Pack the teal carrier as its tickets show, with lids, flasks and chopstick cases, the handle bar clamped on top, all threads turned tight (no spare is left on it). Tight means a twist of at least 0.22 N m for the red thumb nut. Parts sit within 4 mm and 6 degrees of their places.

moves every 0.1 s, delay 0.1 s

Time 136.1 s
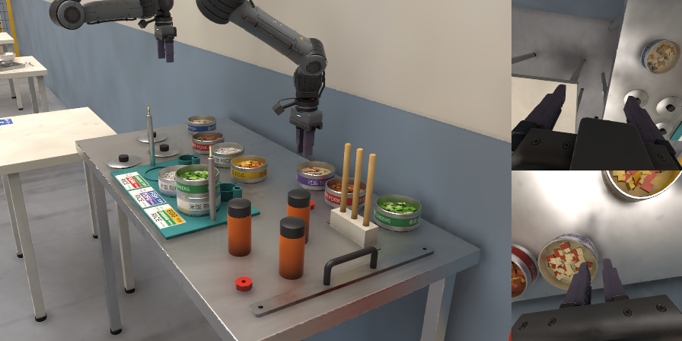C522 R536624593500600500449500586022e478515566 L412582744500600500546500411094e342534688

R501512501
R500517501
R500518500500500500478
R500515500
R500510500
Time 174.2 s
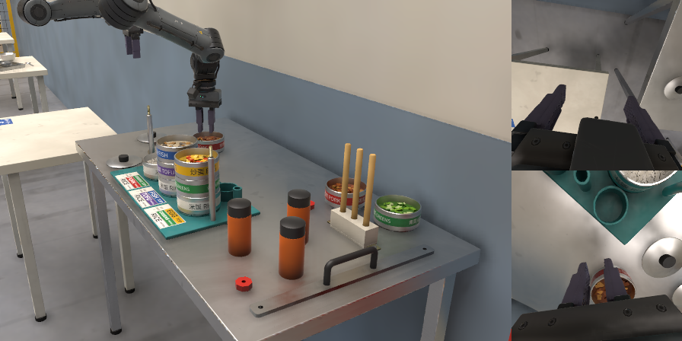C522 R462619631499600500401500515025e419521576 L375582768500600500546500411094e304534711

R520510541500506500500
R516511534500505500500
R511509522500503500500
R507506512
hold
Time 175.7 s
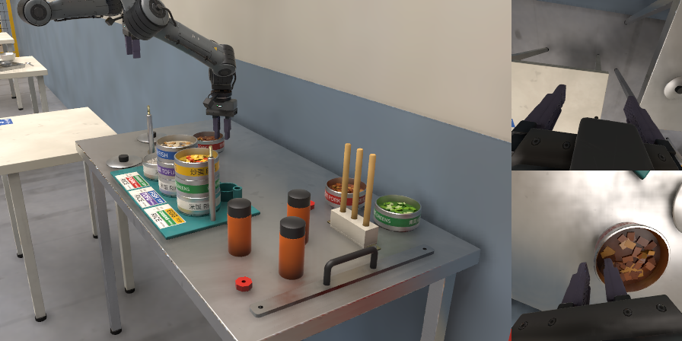C522 R472633652500600500403500525025e426529599 L375582768500600500546500411094e304534711

hold
R500500500
hold
hold
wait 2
R500491494
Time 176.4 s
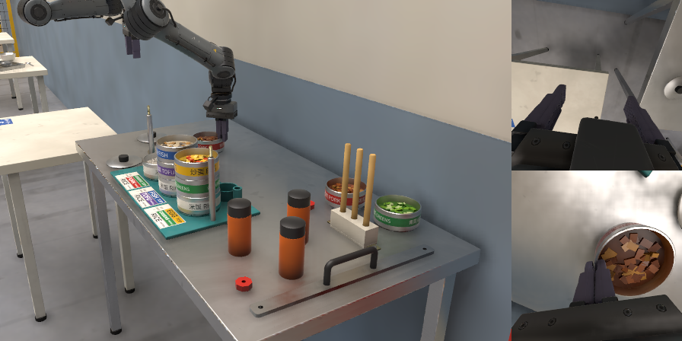C522 R472634652501600500403501525006e426529600 L375582768500600500546500411094e304534711

R500483486
R501478472
R500475462500500501500
R497475456
R494478454
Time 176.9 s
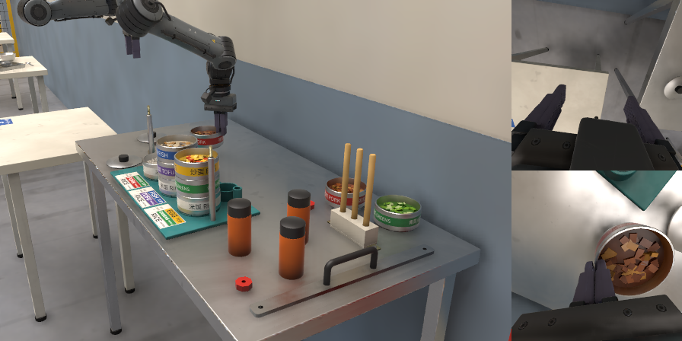C522 R472624638501600500403501525006e424526588 L375582768500600500546500411094e305534711

R489482454
R485484454500500501500e485479463
R480487454
R476491455
R471496458
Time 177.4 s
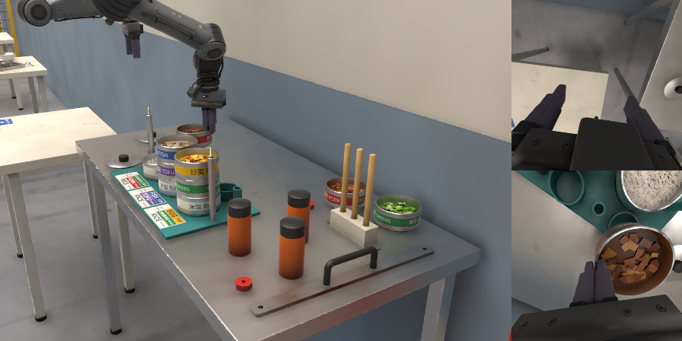C522 R463615612501600500403501525006e416514566 L375582768500600500546500411094e305534711

R468498461
R467499465500500501500
R468499470
R474499479
R483499487
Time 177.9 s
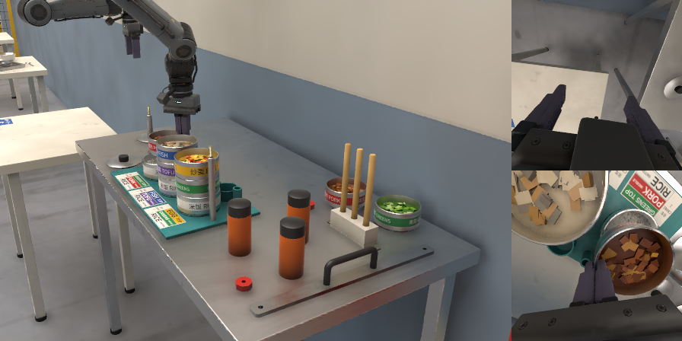C522 R445614592501600500403501525006e407495549 L375582768500600500546500411094e305534711

R492500494500500502500
hold
R500499500
hold
hold
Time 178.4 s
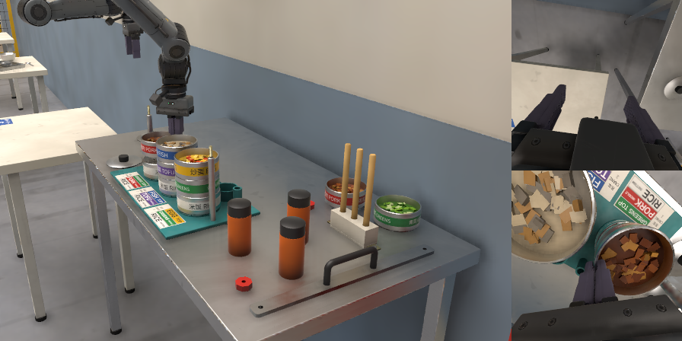C522 R443614591499600500403499525006e407494548 L375582768500600500546500411094e305534711

R500502499
R500506499
R499509500501500500500
R500509500
R499507500
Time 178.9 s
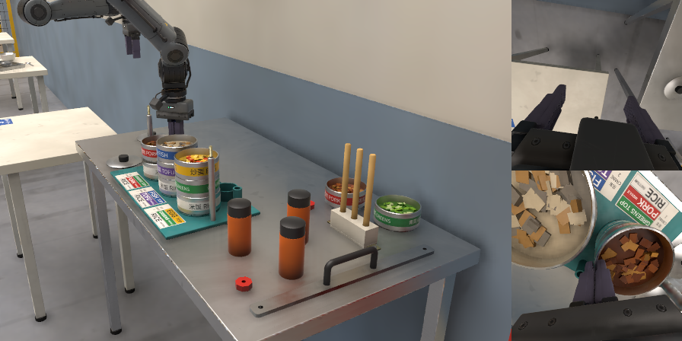C522 R443618590500600500403500525006e406496549 L375582768500600500546500411094e304534711

R500505499
hold
R500500500
hold
hold
R500501500500500500516
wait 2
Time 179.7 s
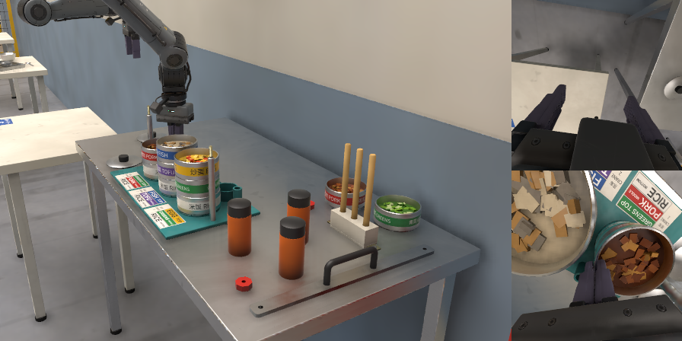C522 R443620590500600500403499525006e405498550 L375582768500600500546500411094e304534711

hold
hold
hold
R500495500
R500485500
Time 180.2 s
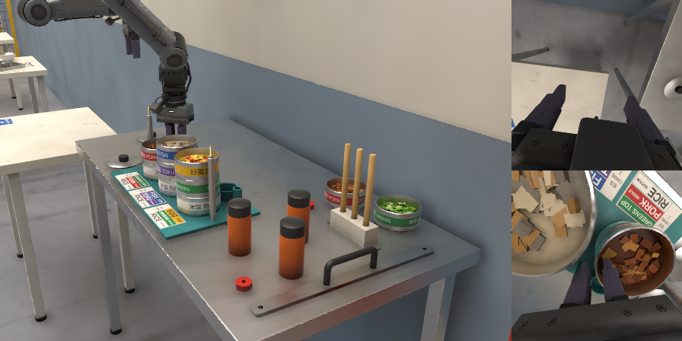C522 R443619590499600501403499525022e405497550 L375582768500600500546500411094e304534711

R504474497
R508465493
R514462489
R523466484e519465493
R530474479
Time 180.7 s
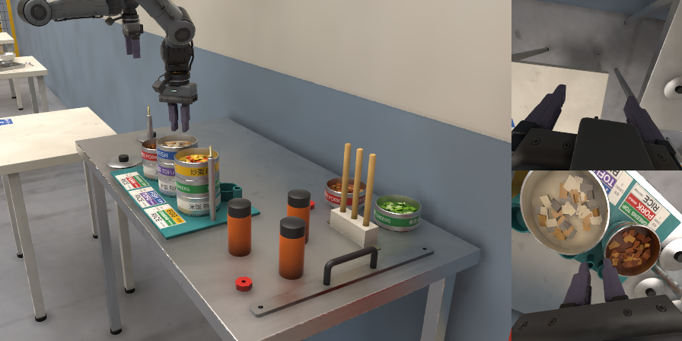C522 R448603587500600500403500525022e411483545 L375582768500600500546500411094e305534711

R535482475
R538488472
R539490472
R539490472
R539490472499500499500
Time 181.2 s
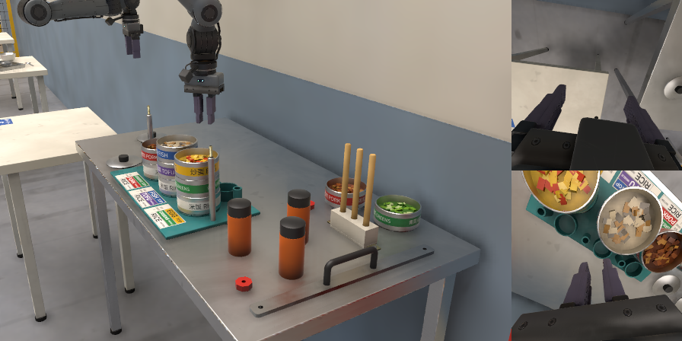C522 R468594572499600501403499525022e420474545 L375582768500600500546500411094e305534711

R537490473
R534491475
R528493479
R519496486
R510498493
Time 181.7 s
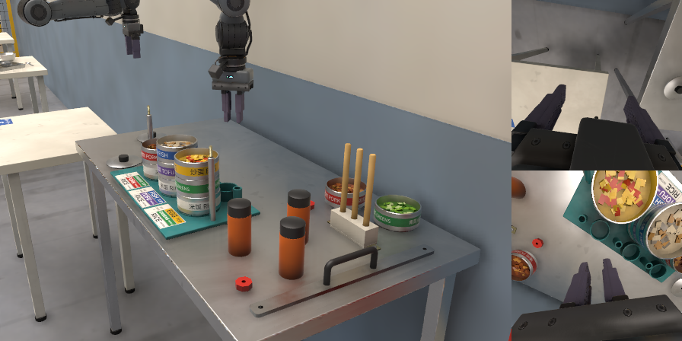C522 R486589559500600500403500525022e427476549 L375582768500600500546500411094e304534711

hold
hold
hold
R500500500 B500498501
B501491503
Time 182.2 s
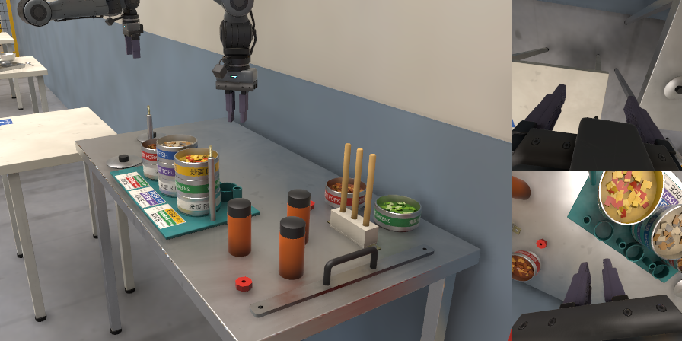C522 R488589558500600500403500525022e427478550 L375582768500600500546500411094e304534711

B503481507
B504471511
B506462514
B507454517
B508448519
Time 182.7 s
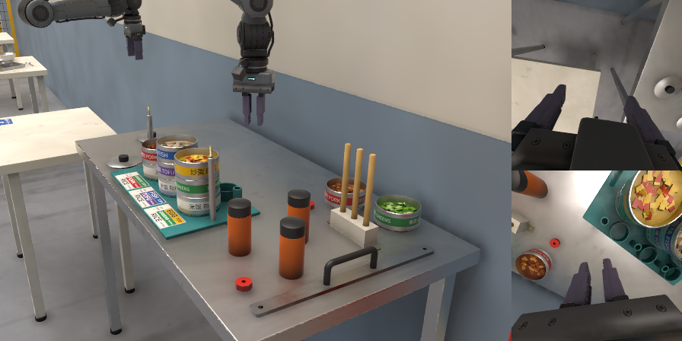C522 R503589550500600500402500520022e444478539 L381582755500600500550500413094e314534694

B509443521
B510439523
B510436524
B510434525
B510435525
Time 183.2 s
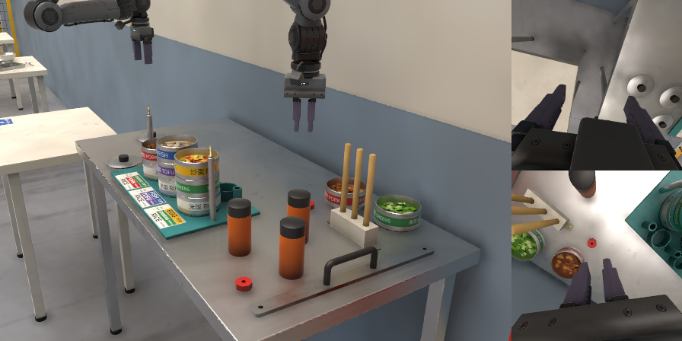C522 R532589537500600500401500512022e469478524 L393582732500600500557500418094e329534670

B510438524
B510441522
B509446520
B507452518
B506459516
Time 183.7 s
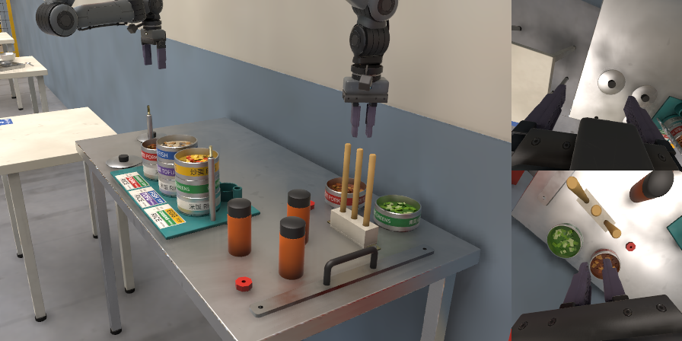C522 R564589527500600500400500504022e503478508 L409582708500600500564500423094e350534640

B505467513
B504476509
B502486505
hold
hold
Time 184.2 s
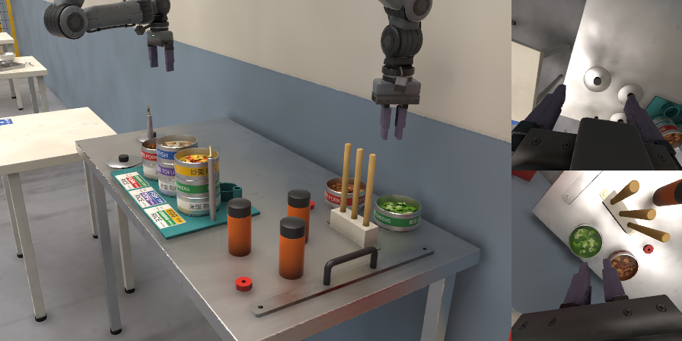C522 R577589523500600500400500500022e521478501 L416582699500600500567500425094e361534627

hold
hold
hold
hold
R500501500 L500501500
R500505500e500505500 L500505500e500505500
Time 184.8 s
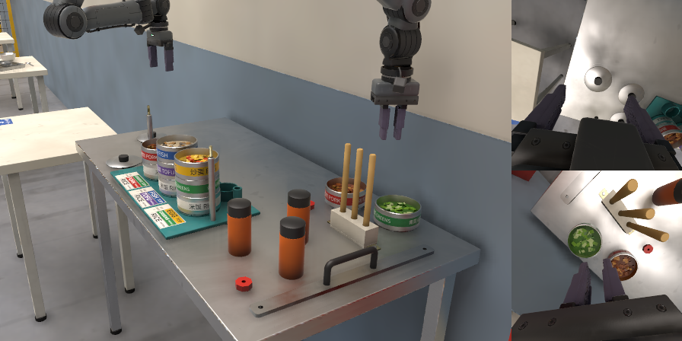C522 R577589524500600500400500500022e520478501 L415583699500600500567500425094e361534627

R500513500e500513500 L500513500e500514500
R500521500e500521500 L500520500e500520500
R500525500e499526501 L500525500e500521500
R500525500e499525501 L500525500e500520499
R500521500e500521500 L500521500e500520499
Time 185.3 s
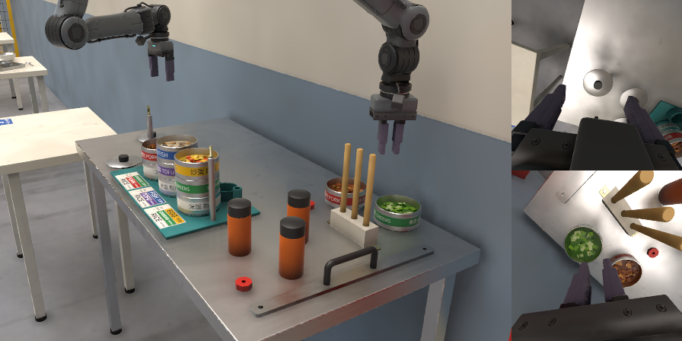C522 R577599524500600500400500500022e520487501 L415593699500600500567500425094e361542627

R501519500e500519500 L500519500e500520500
R500518500e500518500 L500519500e500520500
R500515500e501514499 L500515500e500520500
R500508500e501507499 L500507500e500514501
R501501500 L500501500
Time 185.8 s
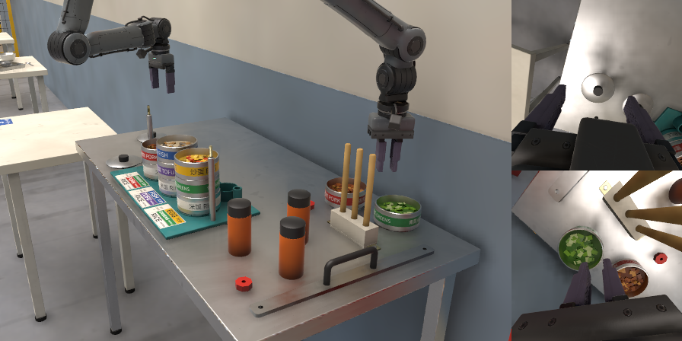C522 R577609524500600500400500500022e520497501 L415602699500600500567500425094e361553627

hold
hold
hold
R498506499500497500500
R497512499500494500503
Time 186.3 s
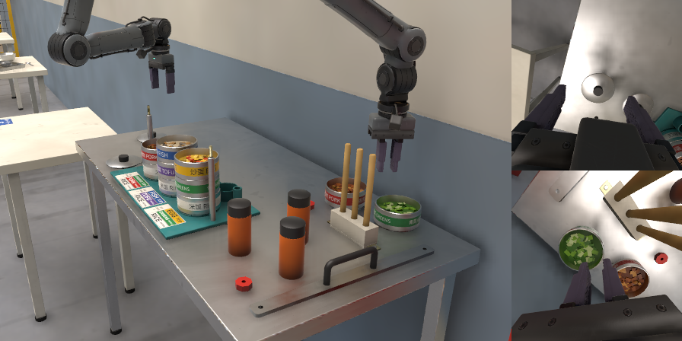C522 R577609524500600500400500499022e520497501 L415602699500600500567500425094e361554627

R495518498500491500500
R495522497500488500500
R495524497500488500500
R495522497500489500500
R496516497500491500500
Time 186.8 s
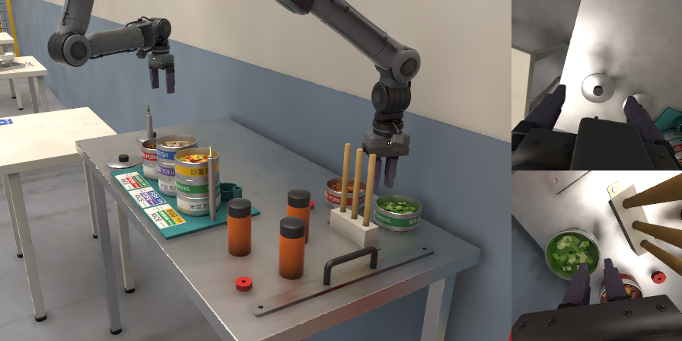C522 R574620522500600500402500480025e519505503 L415602699500600500567500425094e361554627

R498510498500495500500
R499505499500498500500
hold
hold
hold
R502500497
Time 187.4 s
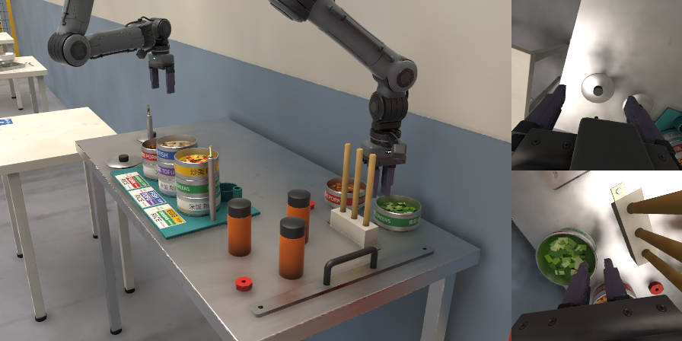C522 R573624521500600500404500473025e518508504 L415602699500600500567500425094e361554627

R502501495
R501505496
R500511499
R500517501
R500519501500499499475
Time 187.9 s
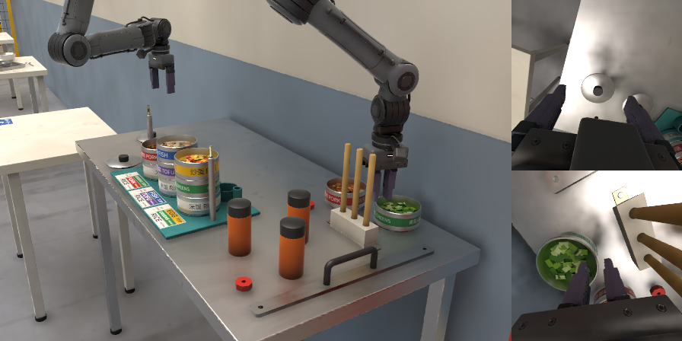C522 R574627520500600500404500473025e518510505 L415602699500600500567500425094e361554627

R500516500
R500511499499500500500
R501505500
hold
hold
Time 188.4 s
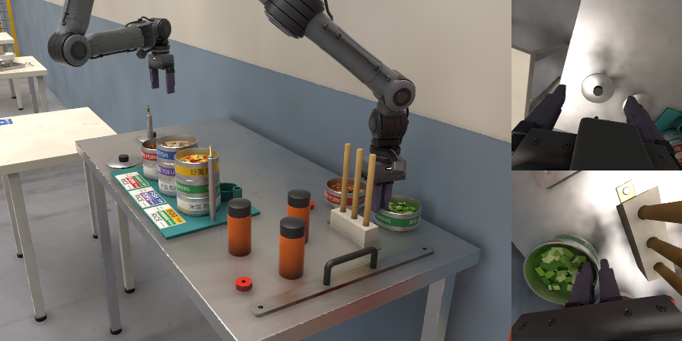C522 R574634520500600500404500472007e518517509 L415602699500600500567500425094e361554627

hold
hold
R499490501
R498479503
R499467506501499499500
R496459509501498499500
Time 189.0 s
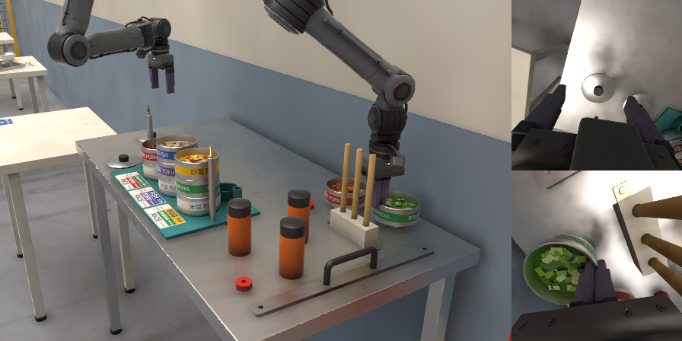C522 R573628521500600499404500472006e518509504 L415602699500600500567500425094e361554627

R493455513500498500500
R491458518500497500500
R487472527501496500500
R483487532501495501500
R485497526501496500500
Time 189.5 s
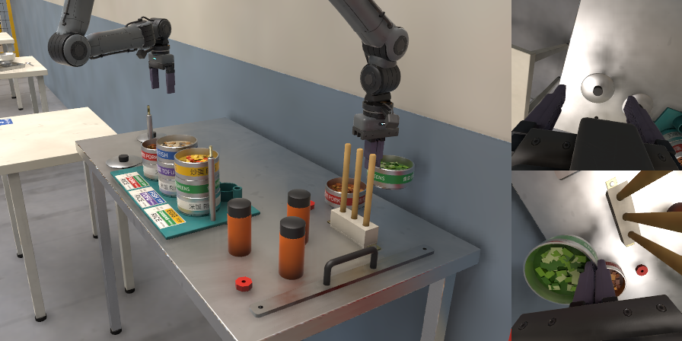C522 R568609530500600500405500467006e523488501 L415602699500600500567500425094e361554627

R491501517501498499500
R496501507500499500500
hold
hold
R502500500
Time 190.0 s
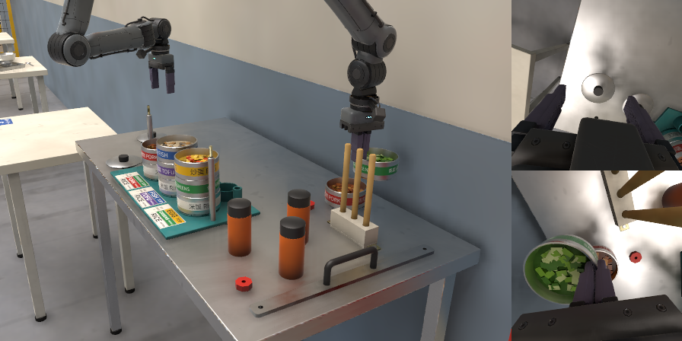C522 R563609538499600500407499463006e522490501 L415602699500600500567500425094e361554627

R501500500501500499500
hold
hold
hold
hold
R502499501
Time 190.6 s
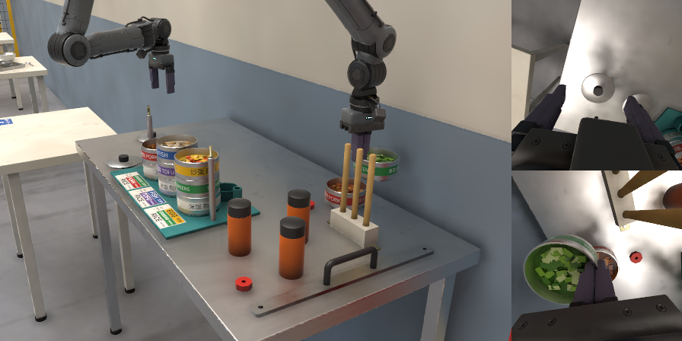C522 R563609538500600501407500463006e522490501 L415602699500600500567500425094e361554627

hold
hold
hold
B498502501
B493507503
B487513507
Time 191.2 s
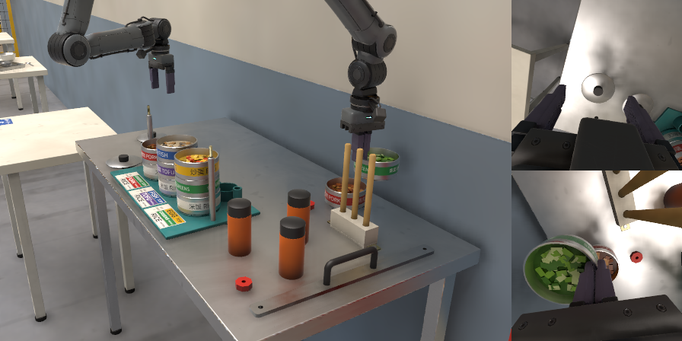C522 R563609538500600501407500463006e522490501 L415602699500600500567500425094e361554627

B479519511
B472525515
B466530518
B461535520
B457538522
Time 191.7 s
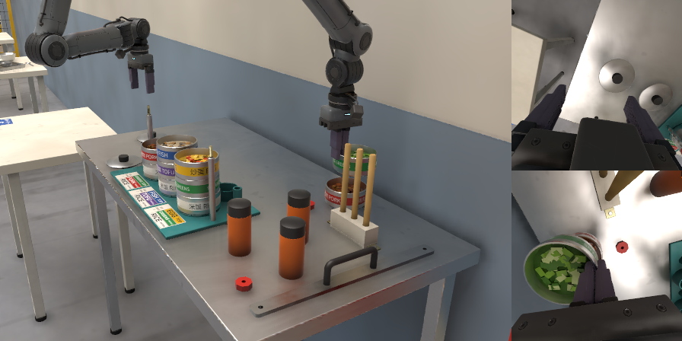C522 R549609545500600501409500459006e509490506 L393602699500600500570500429094e343554624

B454541524
R501500500500500499500 B452543525
B451544525
B451544526
B452542525
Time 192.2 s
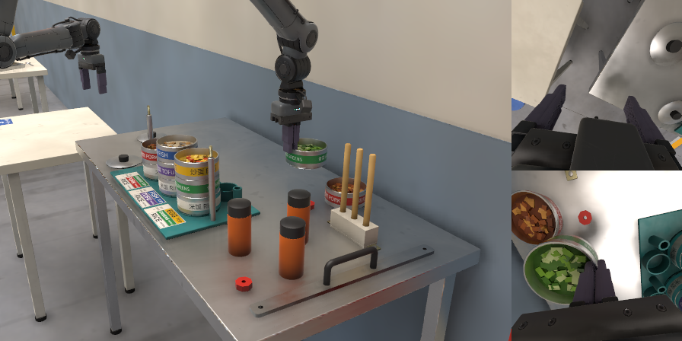C522 R519609557500600500413500451006e483490514 L349602696500600500576500436094e306554616

B454540524
B457538522
B461535520
B467530517
B473524515
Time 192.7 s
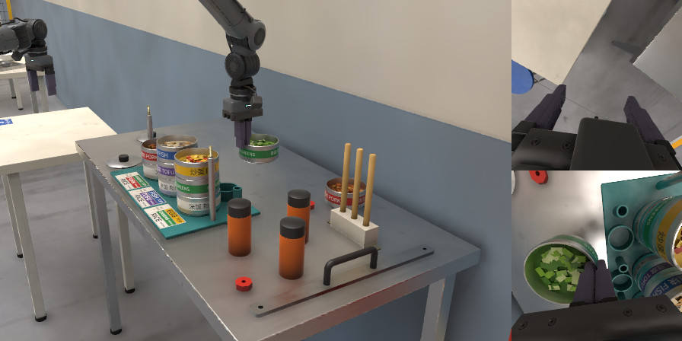C522 R488609565500600500418500443006e457490519 L307602688500600500582500443094e272554605

B479519511
B486513507
B493506504
hold
hold
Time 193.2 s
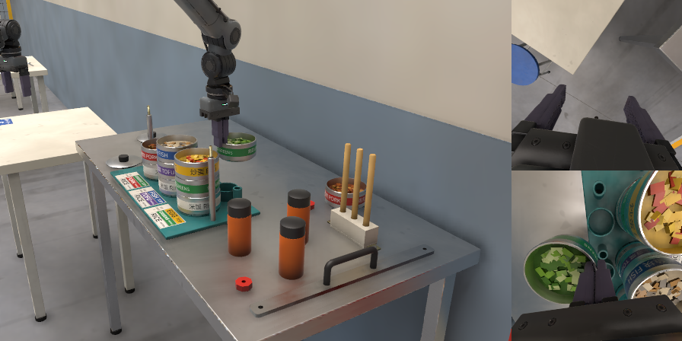C522 R476609568500600500420500440006e446490521 L290602684500600500584500446094e258554600

hold
hold
hold
hold
R497498509500499500500
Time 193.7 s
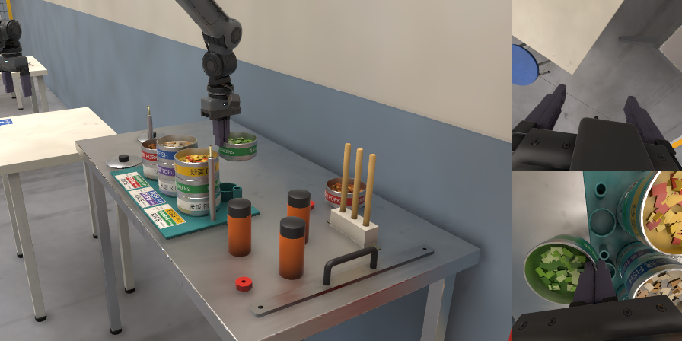C522 R477609568500600500420500440006e447490521 L291602684500600500584500446094e258554600

R493497520500497500500
R488495532501495499500
R484494540501494499500
R478493542500493500500
R473492540500492500500
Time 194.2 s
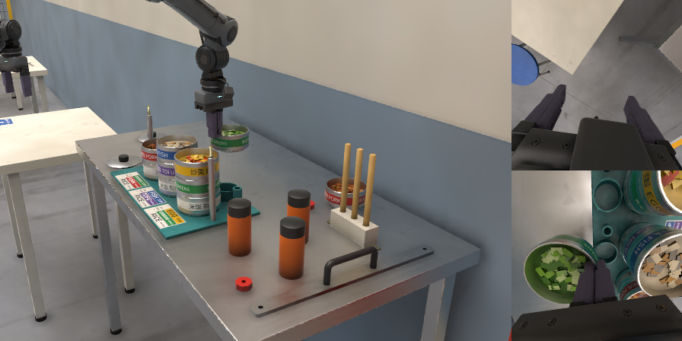C522 R468607585500600500426500433006e444504524 L290602684500600500584500446094e258554600

R466491533501491499500
R460491525501490500500e500509508
R455494512500490500500e502499503
R453495500500490500500e502491496
R453497487500491500500
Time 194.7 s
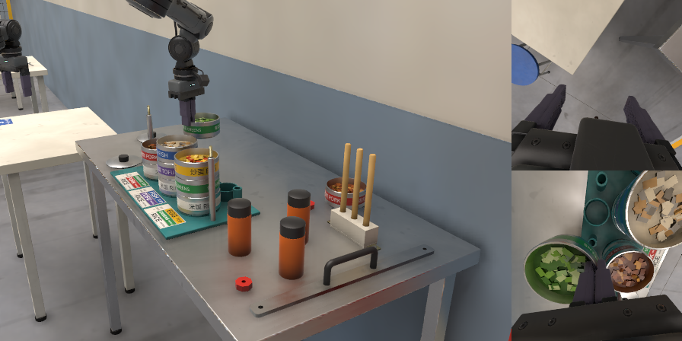C522 R448603596501600500439500421006e444509528 L290602684500600500584500446094e258554600

R456499480501492500500
R461499476501493500500
R467499476500494501500
R476499481500496501500
R485499487500498500500
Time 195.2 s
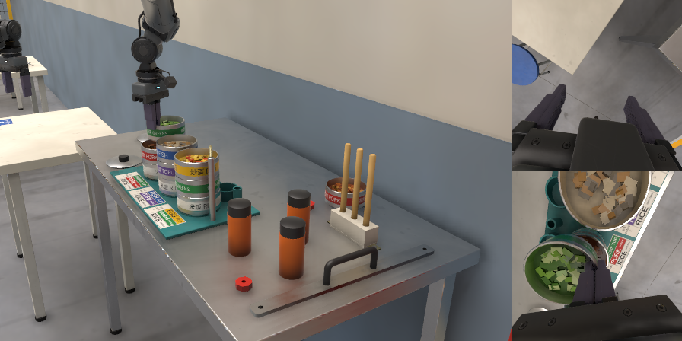C522 R426603585500600500450500413006e445499522 L290602684500600500584500446094e258554600

R493499494
hold
R500499501501500500500
hold
hold
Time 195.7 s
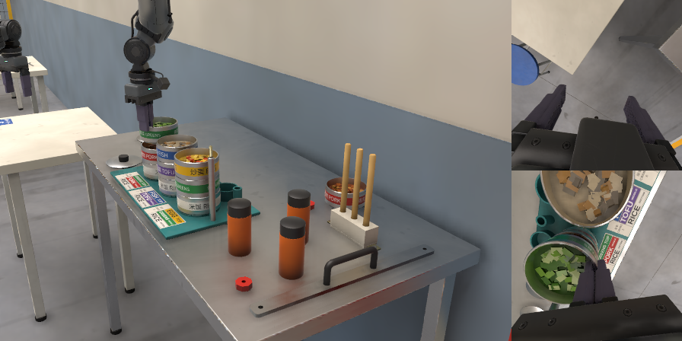C522 R424603582500600500451500413006e445496521 L290602684500600500584500446094e258554600

R501502500
R501506500501500499500
R501509500
R500509501
R500507501
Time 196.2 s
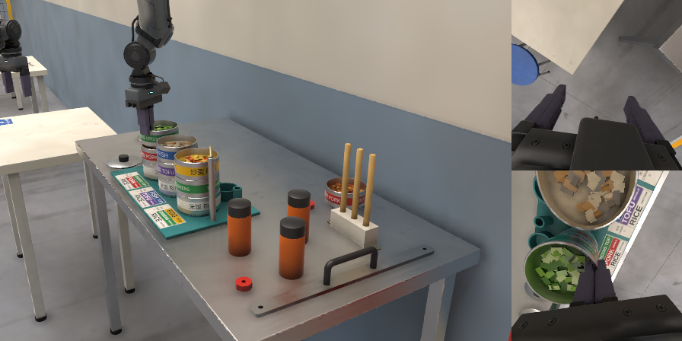C522 R424606582500600500451501413006e445497521 L290602684500600500584500446094e258554600

R501505501
hold
hold
R500499500
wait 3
R500500501500500500516
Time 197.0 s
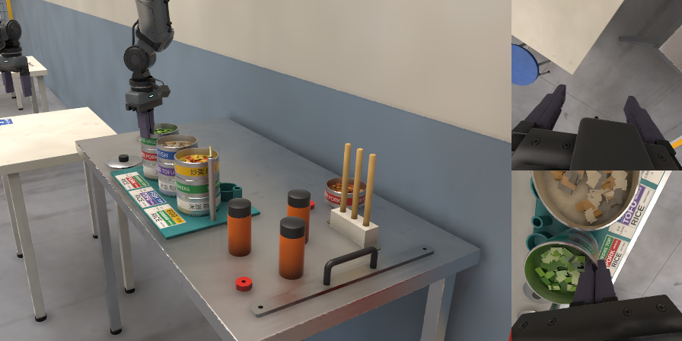C522 R424608582501600501451501413006e444500520 L290602684500600500584500446094e258554600

hold
hold
R500500500
hold
R500493499
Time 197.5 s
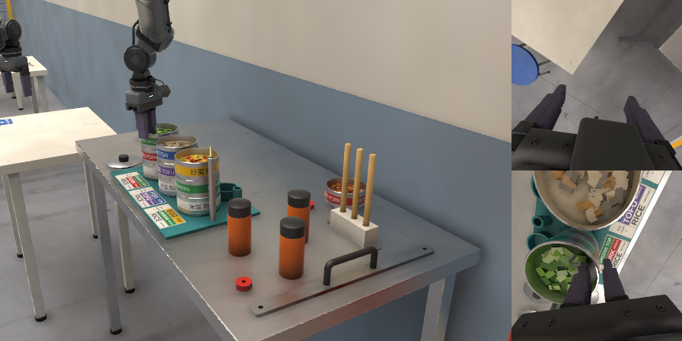C522 R424608582501600501451501413022e444500520 L290602684500600500584500446094e258554600

R500483500
R496473502
R488467505500501500511
R474475510500504500500
R463490517500506500524
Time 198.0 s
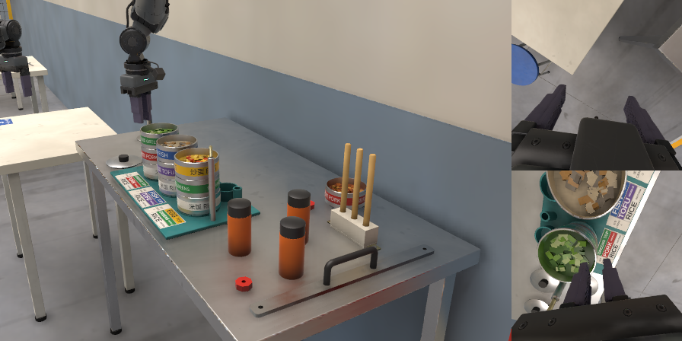C522 R420595584501600501450501414022e447493522 L291602684500600500584500446094e258554600

R462502522500506500500e487563520
R470509523500505500500e495547533
R476514523499505500504e503531540
R478523524499505501500e502526541
R481532527500504500500e499524537
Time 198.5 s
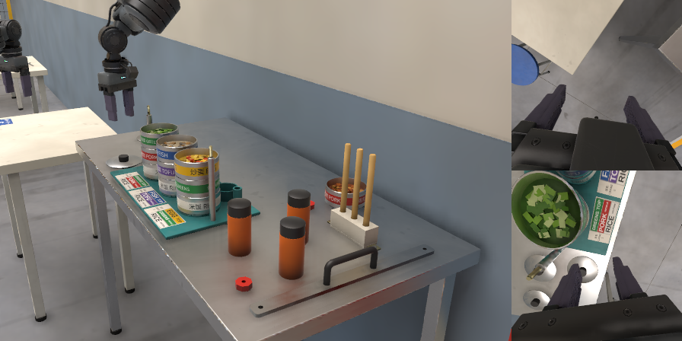C522 R403599596501600500441501420050e443517535 L291602684500600500584500446094e258554600

R484537528500504500500e497521536
R488537529500505500500e496517535
R491536530500505500500e492519529
R493535531500504501500
R495532529500504501500
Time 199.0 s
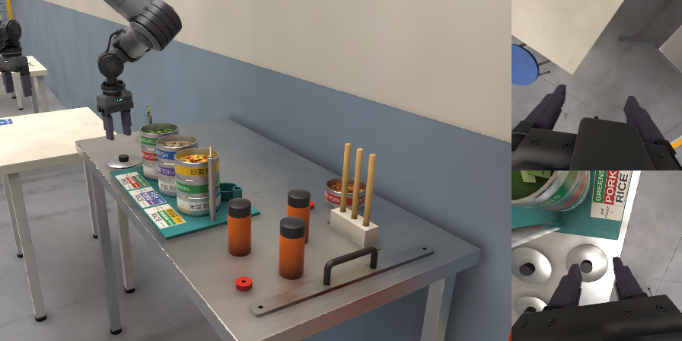C522 R395620612501600500434500425050e441529554 L291602684500600500584500446094e258554600

R498528526501503500500
R500521519501502500500
R500513511500502500500
R500506505
hold
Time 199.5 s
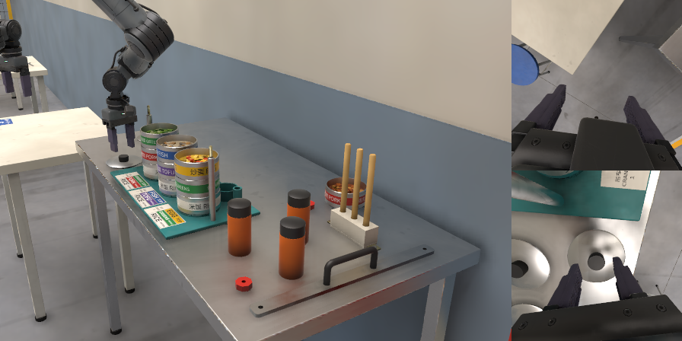C522 R395632623500600500430500429050e434538564 L290602684500600500584500446094e258554600

hold
hold
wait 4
R499499499
Re507493507
R500500500e513488514
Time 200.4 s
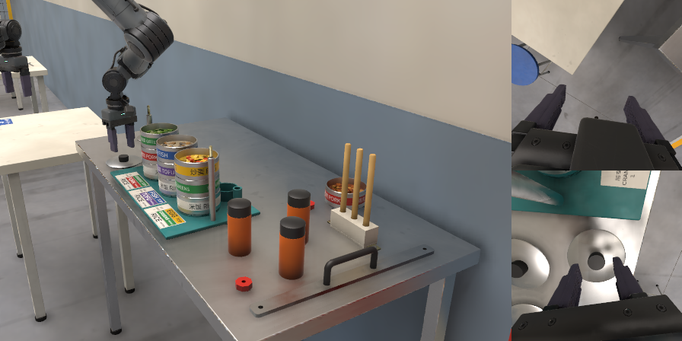C522 R394632622500600500430500428050e435536565 L290602684500600500584500446094e258554600

Re513486516
Re512486516
Re511486517
Re510486517
Re508486517
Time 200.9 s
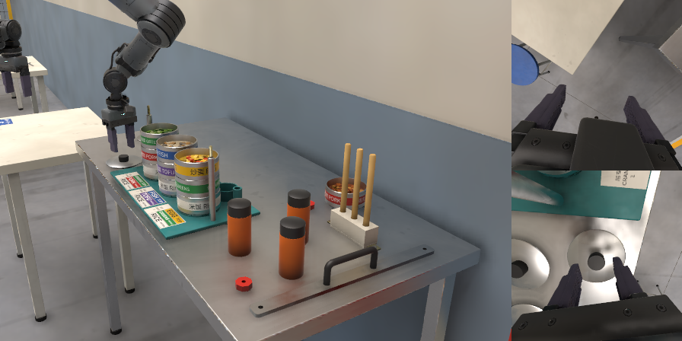C522 R394632623500600500430500429050e441530572 L290602684500600500584500446094e258554600

hold
hold
hold
R499506501
R498512502
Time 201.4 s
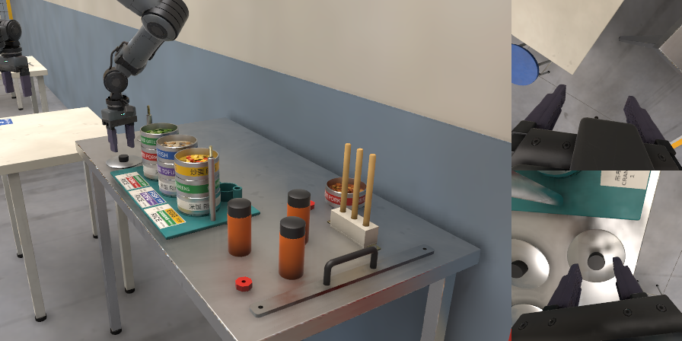C522 R394632623500600500430500429050e443527576 L290602684500600500584500446094e258554600

R498516501
R500517501500500501460
R501514500500500500460
R500510500501500500460
R499505500501500500460
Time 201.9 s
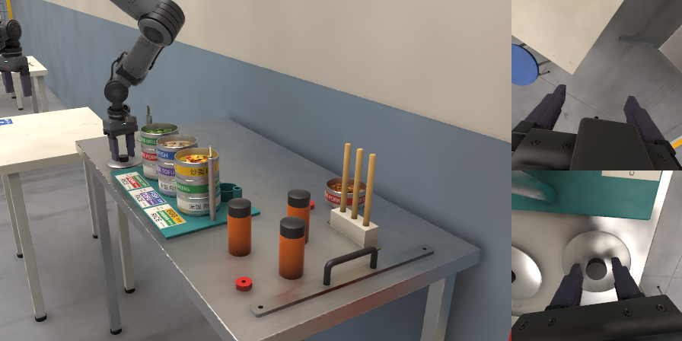C522 R394640623500600500430500428039e440530577 L291602684500600500584500446094e258554600

R500501500500500500468
R500501500
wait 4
R500490500e505494502
R500478499
R502465499
